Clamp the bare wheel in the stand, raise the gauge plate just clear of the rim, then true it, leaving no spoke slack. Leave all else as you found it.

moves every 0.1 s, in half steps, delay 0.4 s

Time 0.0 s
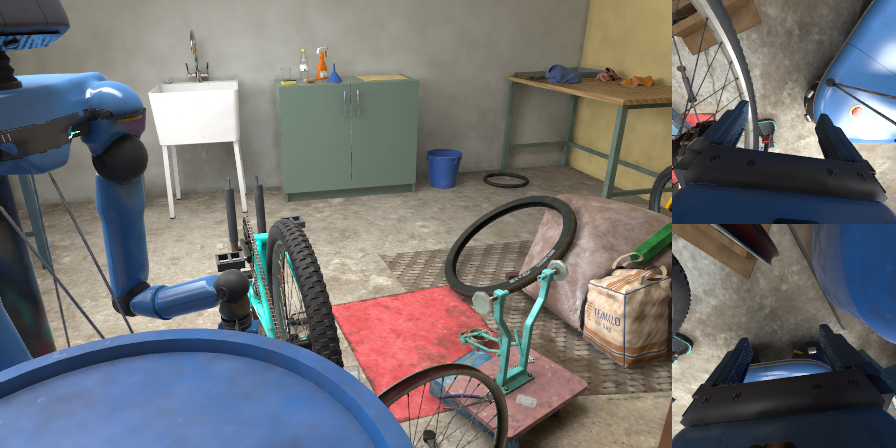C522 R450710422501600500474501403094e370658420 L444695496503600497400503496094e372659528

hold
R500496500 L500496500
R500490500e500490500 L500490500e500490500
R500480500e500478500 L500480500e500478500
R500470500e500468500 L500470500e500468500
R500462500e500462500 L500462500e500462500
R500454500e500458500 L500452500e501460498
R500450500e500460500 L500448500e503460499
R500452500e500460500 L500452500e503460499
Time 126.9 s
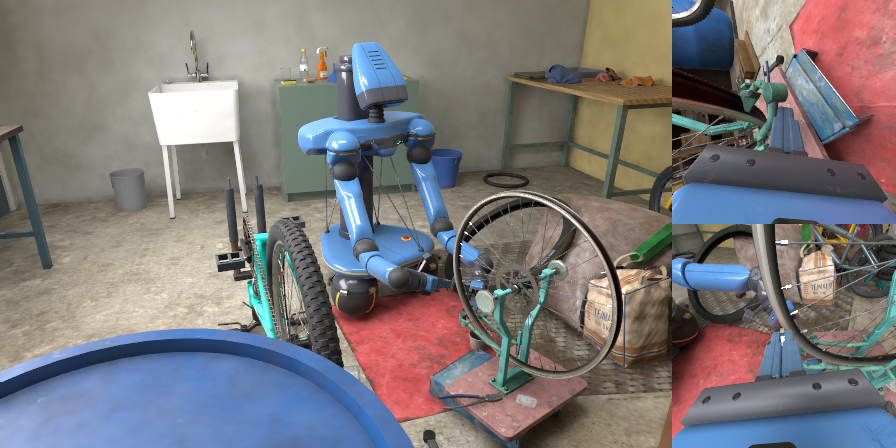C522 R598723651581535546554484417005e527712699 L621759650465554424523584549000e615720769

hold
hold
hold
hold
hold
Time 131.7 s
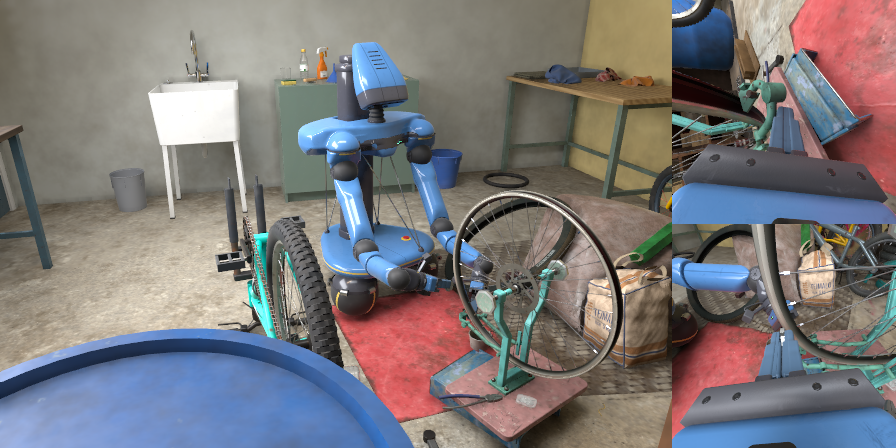C522 R597723650581536546554484417005e527713699 L621760650465554424523584549000e615720770

hold
hold
hold
hold
hold
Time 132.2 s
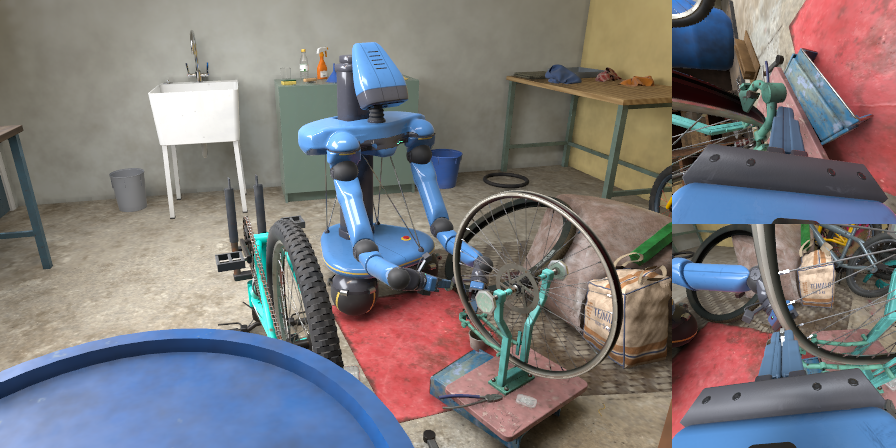C522 R597723650581536546554484417005e527713699 L621760650465554424523584549000e615720770

hold
hold
hold
hold
hold
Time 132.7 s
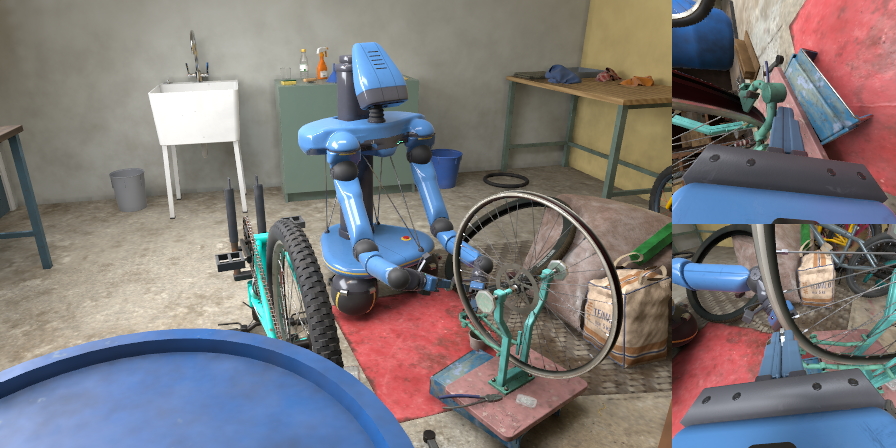C522 R597723650581536546554484417005e527713699 L621760650465554424523584549000e615720770

hold
hold
hold
hold
hold
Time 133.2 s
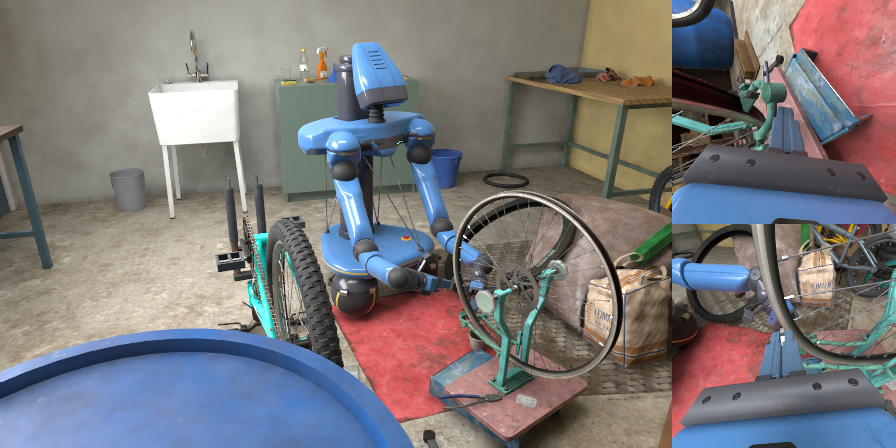C522 R597723650581536546554484417005e527713699 L621760650465554424523584549000e615720770

hold
hold
hold
hold
hold
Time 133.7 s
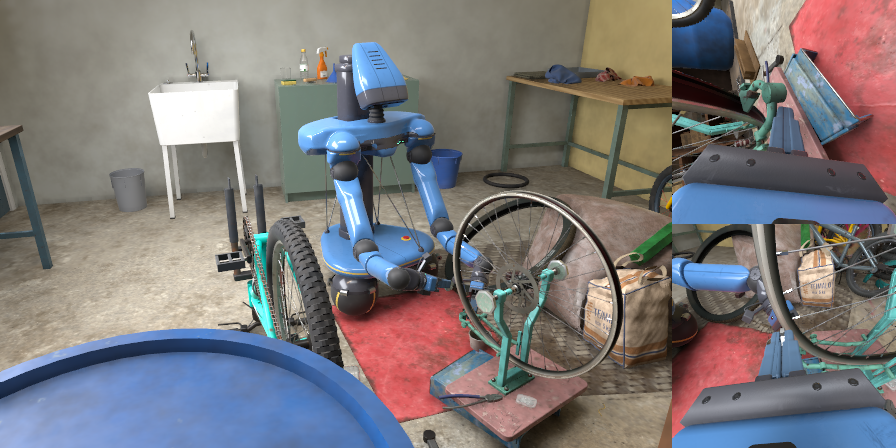C522 R597723650581536546554484417005e527713699 L621760650465554424523584549000e615720770

hold
hold
hold
hold
hold
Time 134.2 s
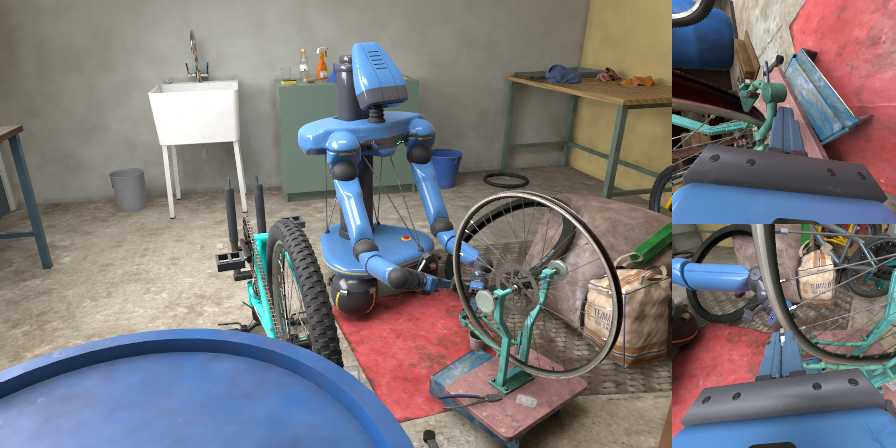C522 R597723650581536546554484417005e527713699 L621760650465554424523584549000e615720770

hold
hold
hold
hold
hold
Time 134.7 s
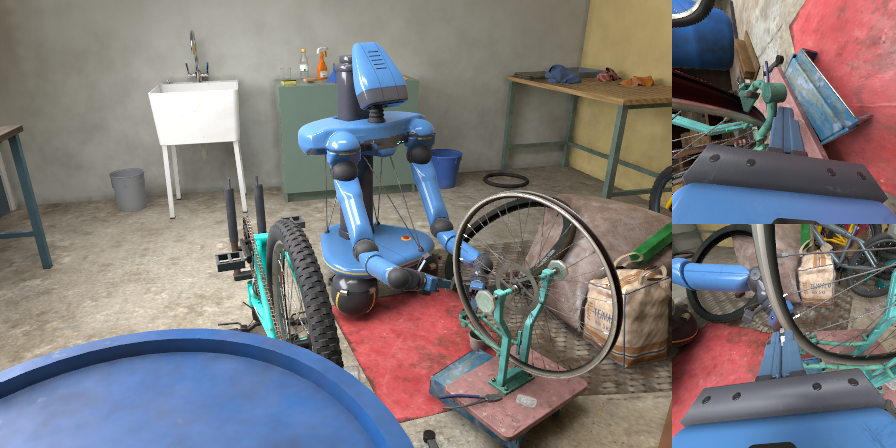C522 R597723650581536546554484417005e527713699 L621760650465554424523584549000e615720770

hold
hold
hold
R500464500513500498500 L499502497
R499424502525500496500 L500500496
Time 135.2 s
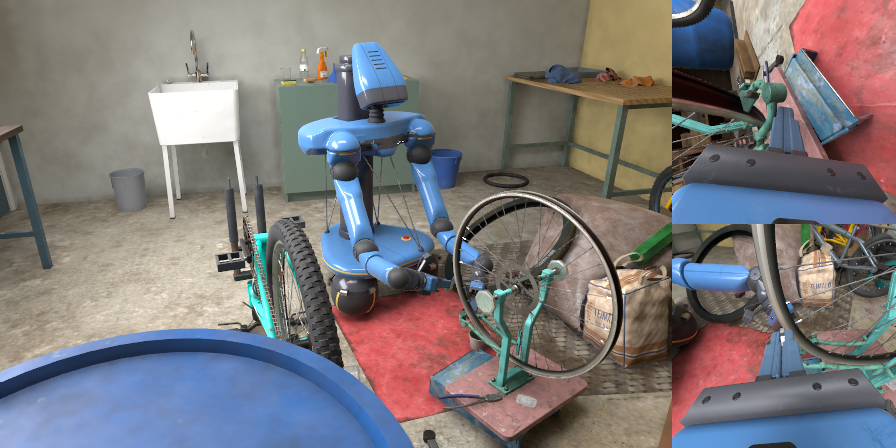C522 R597723650581536546554484417005e527713699 L621760650465554424523584549000e615720770

R497410501528500495500
R497414501528500495500 L501500498
R496412500530500496500
R496412500530500496500
R498412499528500495500
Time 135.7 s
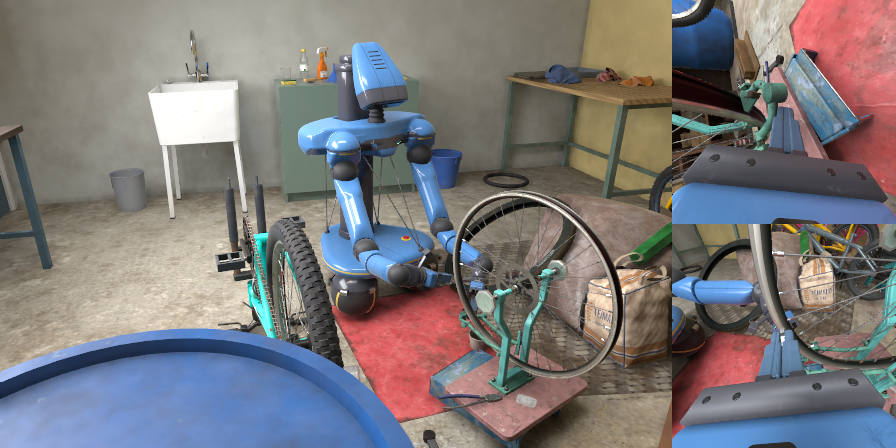C522 R597712651582529549553493416005e527710696 L621760650464554424523584549000e615720769

R500414500528502495500
R506420506525502496500
R515432511523500497500
R517462511514500496500
R512492507
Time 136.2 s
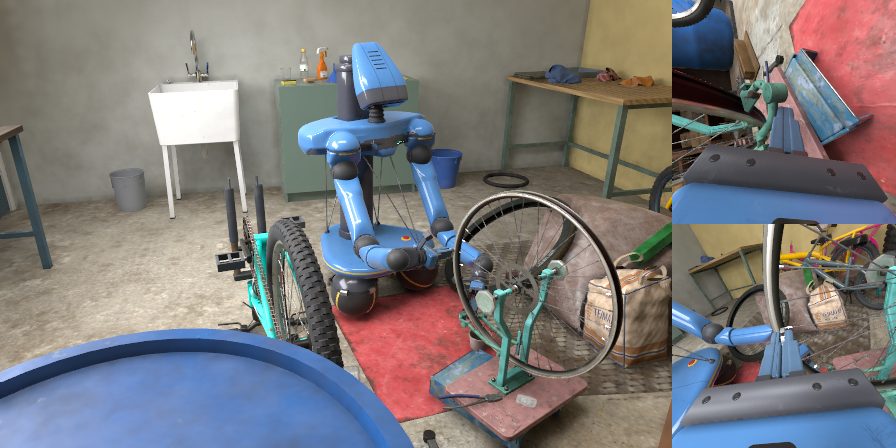C522 R597686651583512555553515416005e527704692 L621760650464554424523584549000e615720769

R507508504500500500500
R503514504497498501500
R499526506493498501500
R498538508488498500500
R497550510486498501500
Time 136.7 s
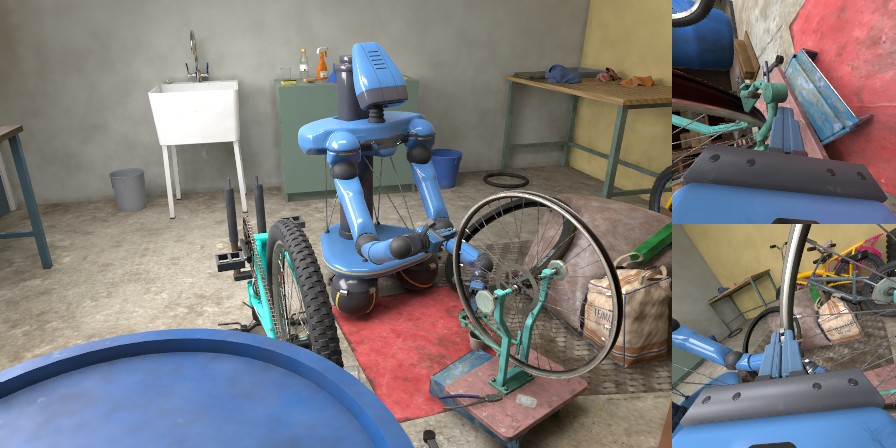C522 R600675654584503555553525419005e529704692 L621760650465554424523584549000e615720769

R497560510483498502500
R500570509480498503500
R501574507477498503500
R503578504476498503500
R504580500476498503500
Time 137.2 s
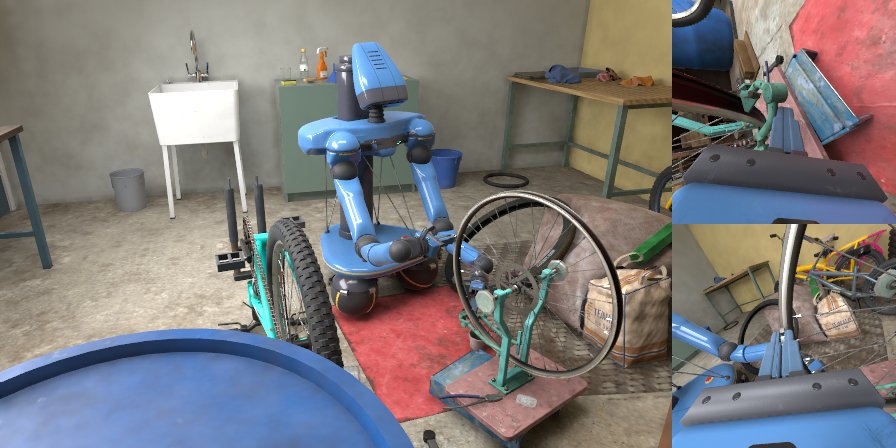C522 R598683655583509556554517417005e528707694 L621760650465554424523584549000e615720769

R506580497477500503500
R508576493477500503500
R509570491478500502500
R510564490481500501500
R510554490485500503500
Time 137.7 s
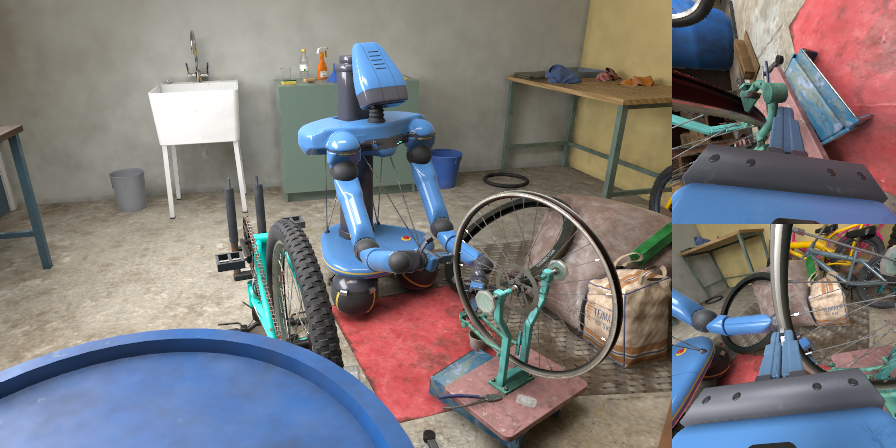C522 R598703656582523553554501416005e527712699 L621760650465554424523584549000e615720769

R509544491487500502500
R507532495491500500500
R505520496496500500500
R503512499497500501500
R498506499
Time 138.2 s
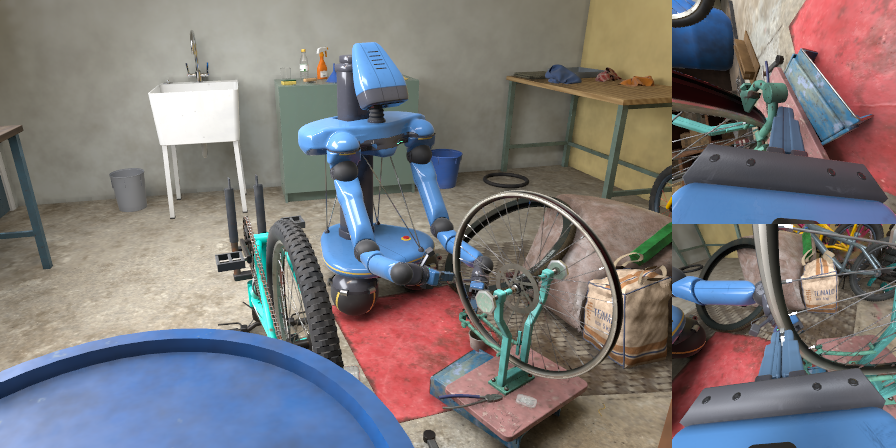C522 R600719653581534548554487417005e528713700 L621760650465554424523584549000e615720769

R490504494
R482498488503498499500
R490464485513496498500
R503426486523494497500
R510410487526492494500
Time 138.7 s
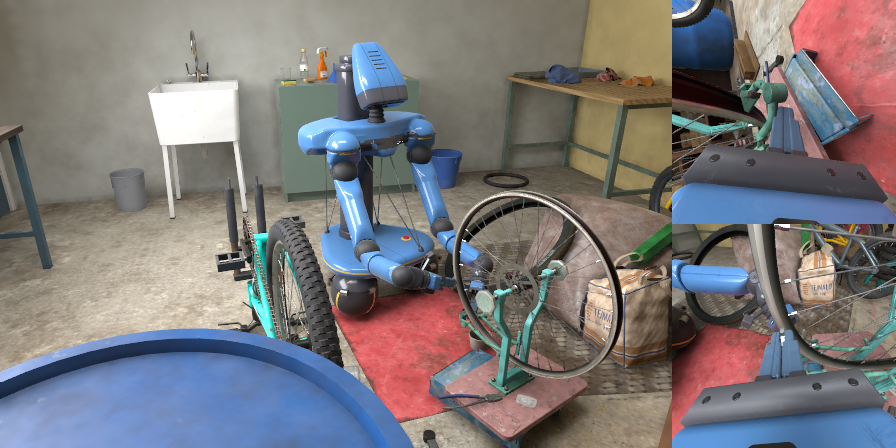C522 R601723653581536546554484417005e528714700 L621760650464554424523584549000e615720769

R510410487528492495500
R510410487528492495500
R511408485528492495500
R511408485528492495500
R511414488525494496500
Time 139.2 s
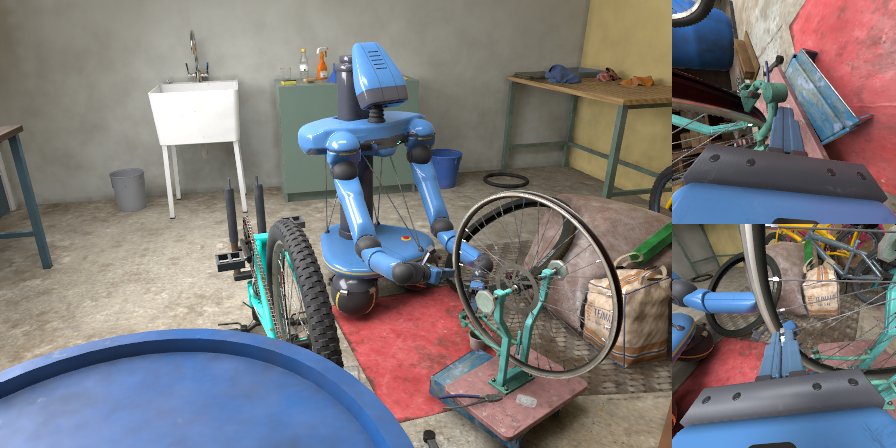C522 R600706649580524555558497418005e530702691 L621760650464554424523584549000e615720769

R517446498507496508500
R520478509489496519500
R518496512489496515500
R511502509
R505504503
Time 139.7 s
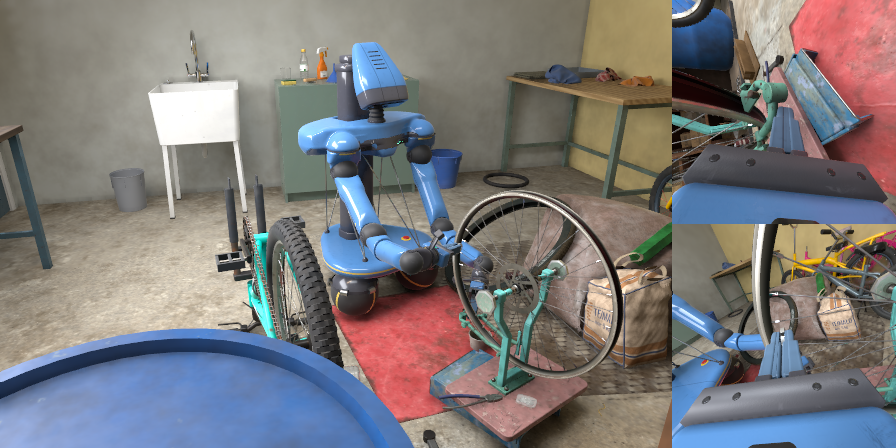C522 R603682646576508565563514424005e534687683 L621760650464554424523584549000e615720769

hold
hold
hold
R501506498498500499500
R501508498
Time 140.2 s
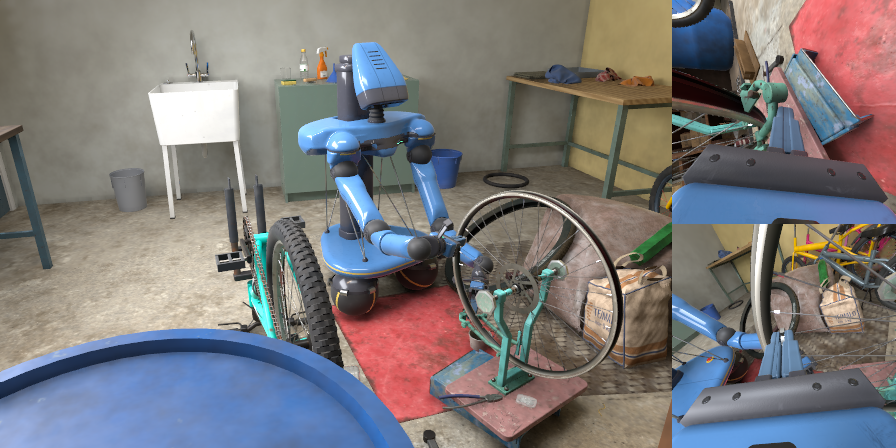C522 R607680649573518565563515424005e537686683 L621760650464554424523584549000e615720769

R503508502498500499500
R505506503
R507504504
R505502503
R503502502
hold
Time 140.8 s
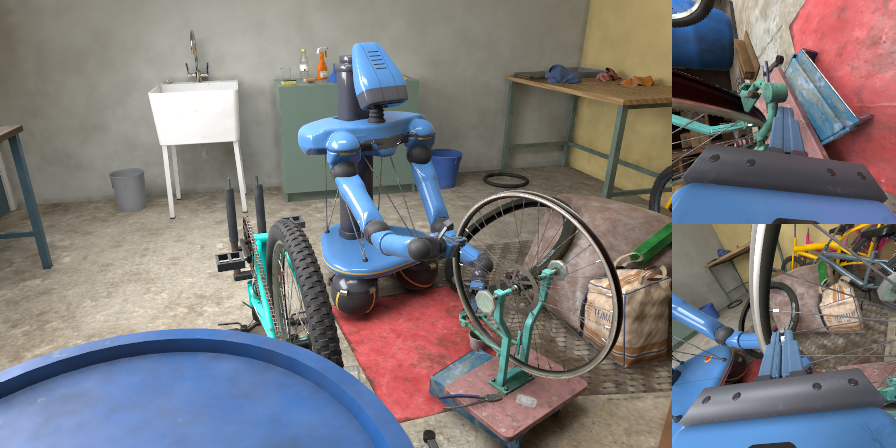C522 R607681649574519565564514424005e537687684 L621760650464554424523584549000e615720769

hold
hold
R494502503
R491502509
R496502507
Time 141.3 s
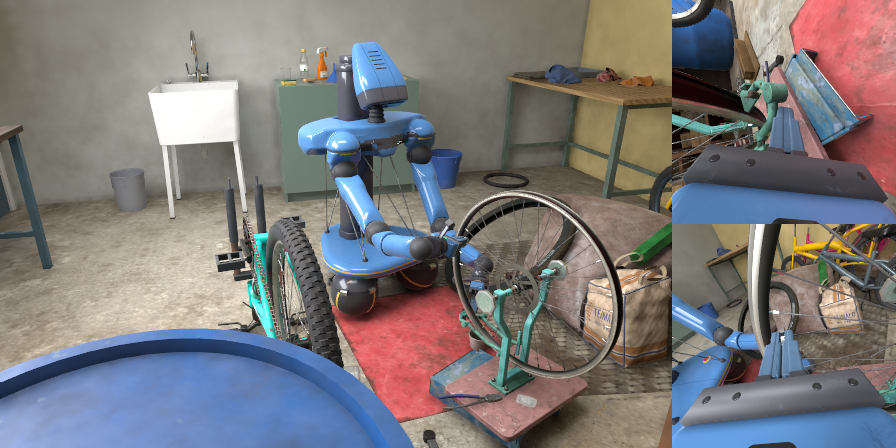C522 R608681650574519565564514424005e537688684 L621760650464554424523584549000e615720769

R504502505502500497500
R503506502513502484500
R498510499524504472500
R498510499527506467500
R498510499527506467500
R500512500527506467500
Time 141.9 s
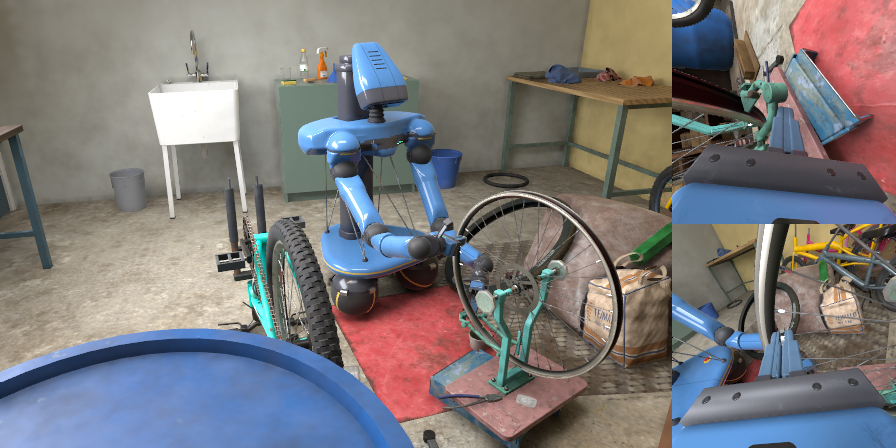C522 R608681652574516565564513424005e536692686 L621760650465554424523584549000e615720769

R501512498528506465500
R501510498528506465500
R502510501527506467500
R502510501527506467500
R502510501527506467500
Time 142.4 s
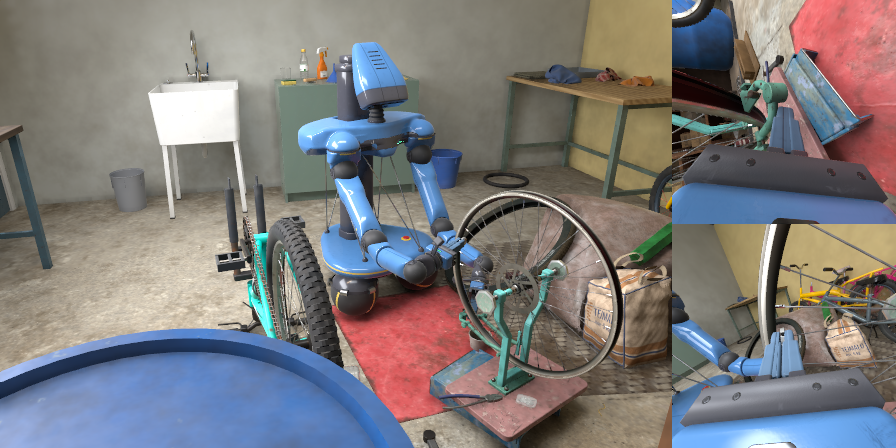C522 R607683652576476560564514424005e534702692 L621760650465554424523584549000e615720769

R502510501528506465500
R502510501525506468500
R503508499515504481500
R503504499506502494500
hold
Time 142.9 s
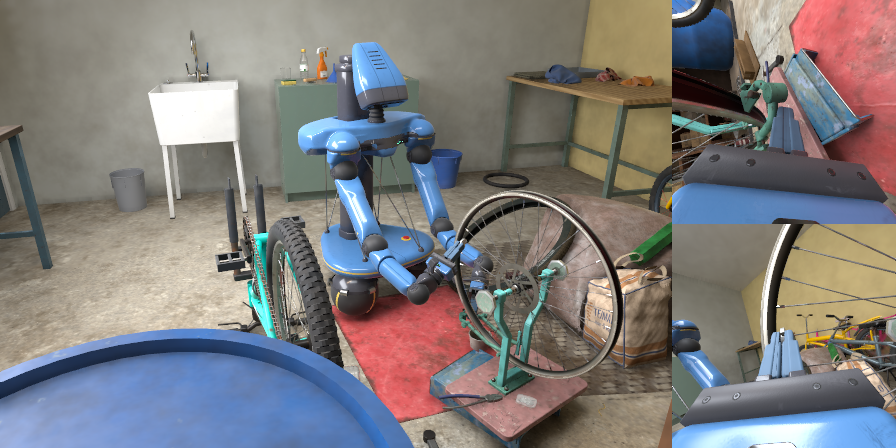C522 R607685652566439544564514424005e537708699 L621760650465554424523584549000e615720769

hold
R500504496
R501504494
R503504490
R504504489498500503500
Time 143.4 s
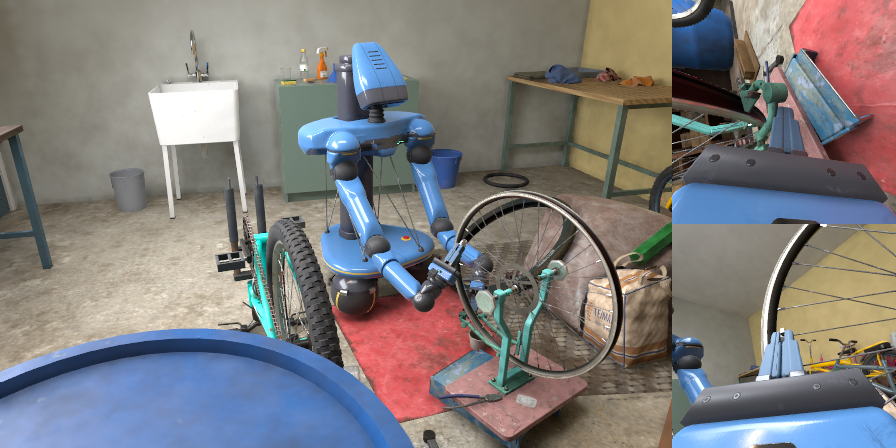C522 R607686653559427536563514424005e538710701 L621760650465554424523584549000e615720769

R500498491484496521500
R498494495470492538500
R498492495461492545500
R498492495460492547500
R500490496463492546500
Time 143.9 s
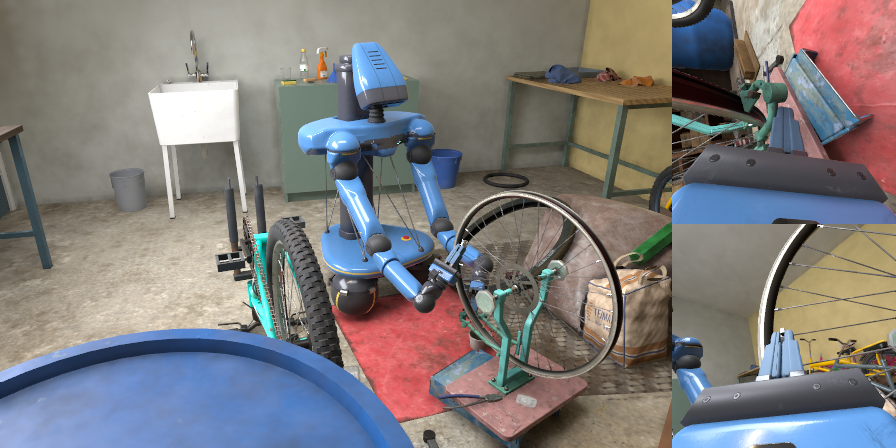C522 R608687651561430538564514424005e538706697 L621760650464554424523584549000e615720769

R500490496463492546500
R502492497462492548500
R503492499464492544500
R498494503478496527500
R493498508
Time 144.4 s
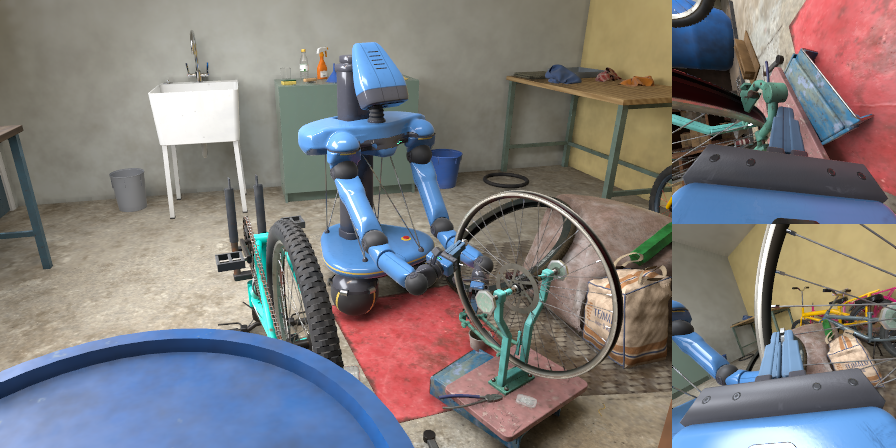C522 R608684650577478560564514424005e535696688 L621760650465554424523584549000e615720769

R496504507
R503502506502498497500
R503504502513502484500
R500510500523504471500
R500512500528506465500
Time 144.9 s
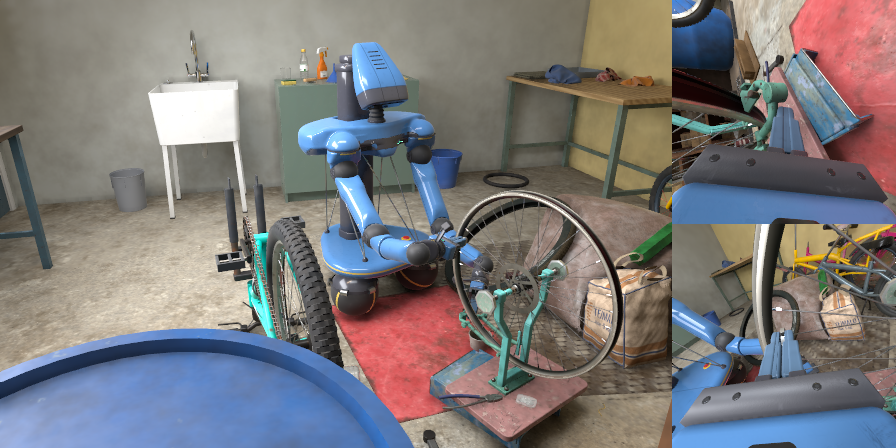C522 R607682651576511564563514424005e536693686 L621760650465554424523584549000e615720769

R500510500528506465500
R500510500527506467500
R502510501528506465500
R502510501528506465500
R503512502528506465500
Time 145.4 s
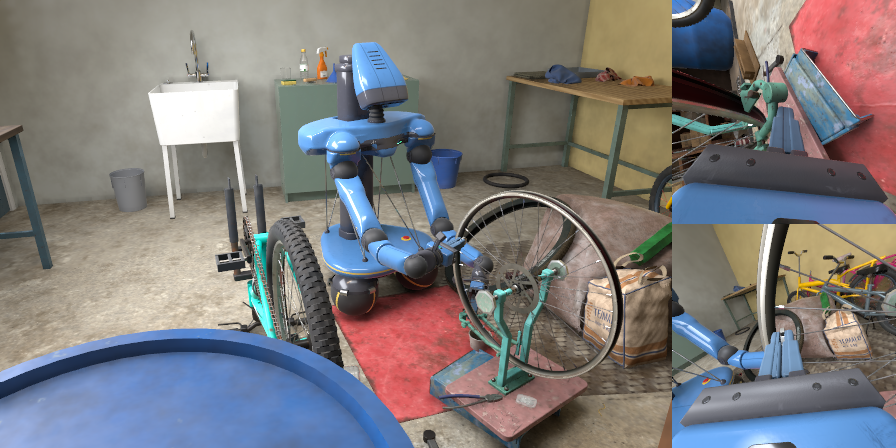C522 R607683652577484562563514424005e534700691 L621760650465554424523584549000e615720769

R503512502528506465500
R503510502526506469500
R503508499517504482500
R503504499506502494500
hold
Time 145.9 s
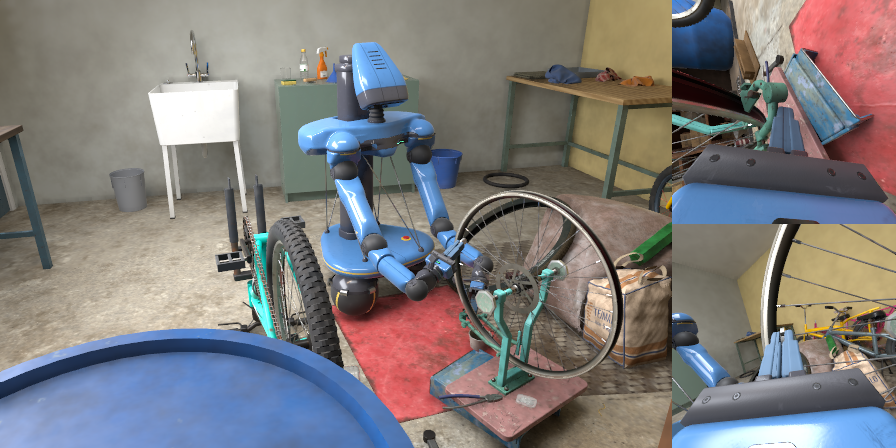C522 R607685652569445548564514424005e536707697 L621760650465554424523584549000e615720769

hold
hold
R502504497
R502504492
R504504489
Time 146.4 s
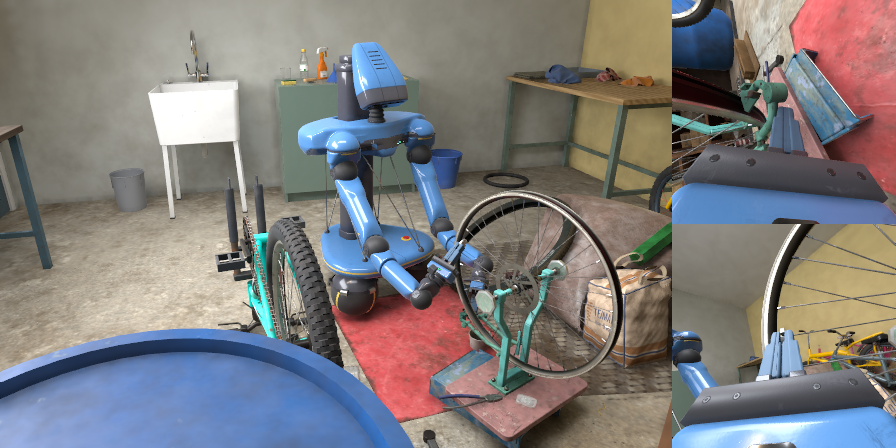C522 R607686653563433540563514424005e537709699 L621760650465554424523584549000e615720769

R504504489499500502500
R502500492486496517500
R499496493472494535500
R498492495465494542500
R498492495465492542500
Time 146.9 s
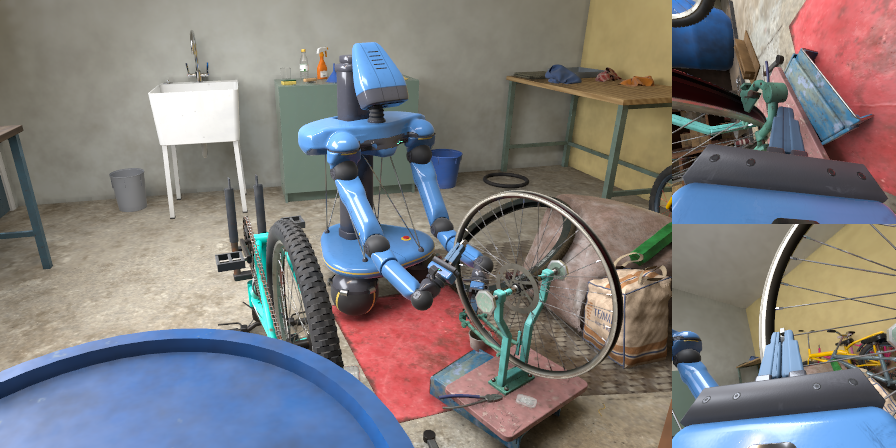C522 R608686651563434540563514424005e538706697 L621760650465554424523584549000e615720769

R500492496465492542500
R501492498465492542500
R503492499467492543500
R501492498469494540500
R496494503480496523500
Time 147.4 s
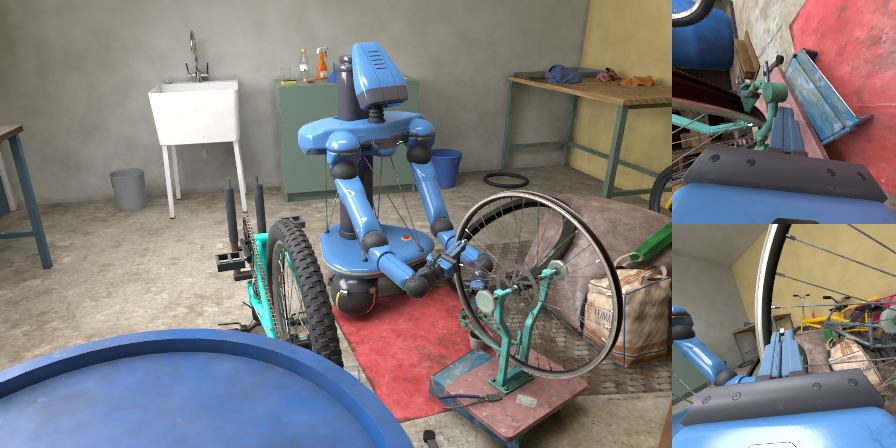C522 R608684650576471559564514424005e535698689 L621760650465554424523584549000e615720769

R493498508493498508500
R498502508
R503504506502500497500
R503504502513502484500
R500508500523504471500
